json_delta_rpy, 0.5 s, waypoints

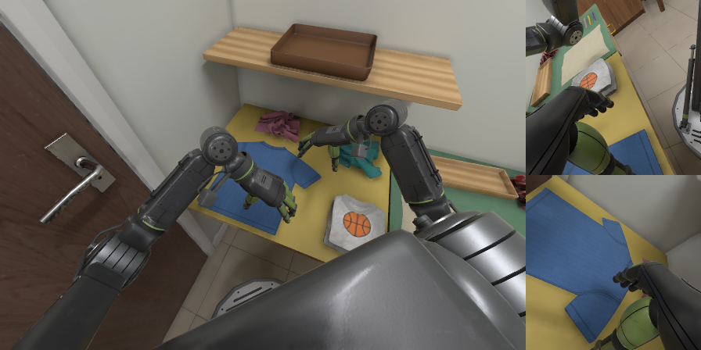R 385 -340 119, 0 0 -100, 82 57 0, 96, tips 15 -10 124, 21 103 125, 4 104 125, -12 104 122, -28 103 103. L 290 -128 115, -1 0 -100, 65 76 -1, 96, tips 15 10 124, 21 -103 125, 4 -104 125, -13 -104 122, -28 -103 103. Base. Head -23 54. Camera 88 -31 587, 54 -23 -81, -39 -92 0

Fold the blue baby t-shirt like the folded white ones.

{"right": {"position": {"x": 6.0, "y": 1.1, "z": -31.0}, "grip": 0.55, "thumb": {"thumb_x": 0.0, "thumb_y": 24.5, "thumb_z": 0.9}, "index": {"index_x": 0.0, "index_y": -22.7, "index_z": 0.8}, "middle": {"middle_x": 0.0, "middle_y": -24.4, "middle_z": 0.0}, "ring": {"ring_x": 0.0, "ring_y": -22.8, "ring_z": 0.0}, "little": {"little_x": 1.1, "little_y": -25.7, "little_z": 5.7}}, "left": {"position": {"x": -4.8, "y": -9.1, "z": -31.2}, "rotation": {"roll": 0.1, "pitch": -0.1, "yaw": -2.9}, "grip": 0.55, "thumb": {"thumb_x": 0.0, "thumb_y": -24.5, "thumb_z": 0.9}, "index": {"index_x": 0.0, "index_y": 22.7, "index_z": 0.8}, "middle": {"middle_x": 0.0, "middle_y": 24.5, "middle_z": 0.0}, "ring": {"ring_x": 0.0, "ring_y": 24.5, "ring_z": 0.0}, "little": {"little_x": 1.1, "little_y": 25.6, "little_z": 5.7}}, "base": {"forward": 0.0, "left": 0.1, "turn_left": 0.0}}
